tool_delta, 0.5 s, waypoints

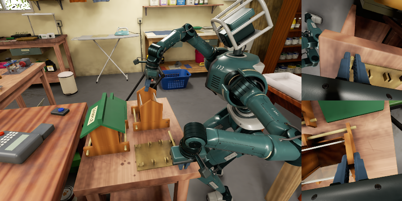R -33 402 828, -26 97 -4, -16 0 99, 12. L 112 532 420, -4 97 26, -99 0 -17, 9. Base. Camera 560, -1 50 87, 100 2 0

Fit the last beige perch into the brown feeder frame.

R500500500500500500488 L459498500500500501491
